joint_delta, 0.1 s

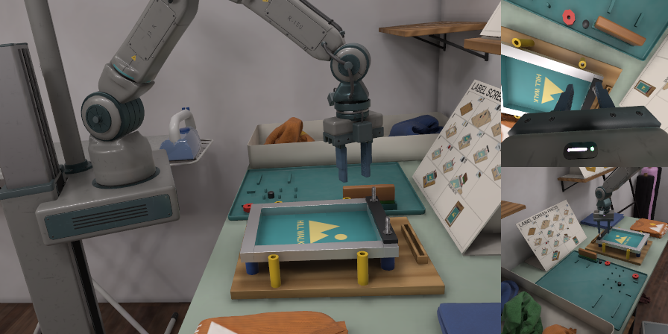R joints 31 38 -1 93 1 49 54, 530 -291 946, 1 0 -100, 100 7 0, 42. Torso joints 543. Base. Camera 148 -1045 1256, 20 93 -32, 96 -25 -10

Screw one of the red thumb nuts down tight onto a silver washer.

R529465560590450450329500 B500500500
